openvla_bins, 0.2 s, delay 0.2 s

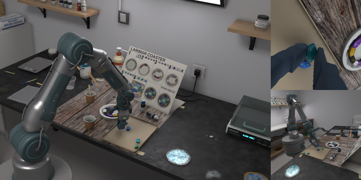R -78 174 1716, -13 66 74, -15 -75 65, 18. Base. Camera 1034, 5 -87 -49

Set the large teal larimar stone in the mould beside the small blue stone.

126 117 149 125 168 149 42 128 128 128
